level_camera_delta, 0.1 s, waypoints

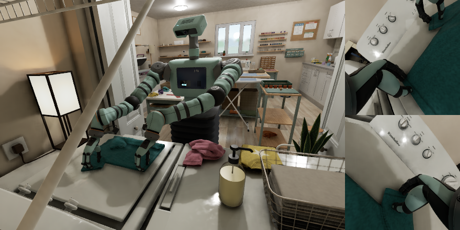R -366 437 614, 0 100 1, -38 1 -92, 31, tips 12 18 104, 18 61 105, 4 61 105. L -144 439 585, 0 100 0, 55 0 84, 23, tips 13 -21 105, 17 -57 105, 4 -57 105. Base. Camera 470, -2 35 94, 100 6 0

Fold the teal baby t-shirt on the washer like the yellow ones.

R500502502t500500500i500500500m500500500 L497504504500500500501t500500500i500500500m500500500 B500500500
